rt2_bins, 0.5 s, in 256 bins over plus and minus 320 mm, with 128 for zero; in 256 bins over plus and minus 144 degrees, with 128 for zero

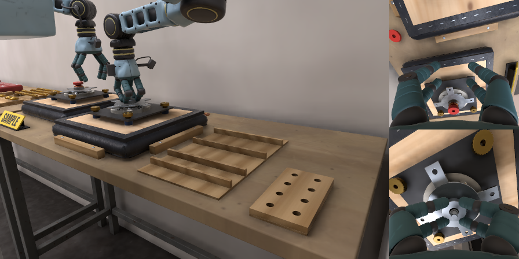R 357 -21 82, 3 -1 -100, -39 -92 0, 13, tips 19 -15 107, 19 14 107, -19 15 107, -19 -16 108. L 403 225 150, 0 0 -100, -98 21 0, 49, tips 18 33 131, 19 -33 131, -19 -33 131, -19 33 131. Base. Camera -182 -669 255, 76 58 -30, 60 -80 -3

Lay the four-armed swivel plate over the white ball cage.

0 128 128 127 128 128 128 255 128 128 128 128 128 128 128 128 128 128 128 128 128 128 128 128 128 128 143 128 128 128 128 128 128 128 128 128 128 128 128 128 128 128
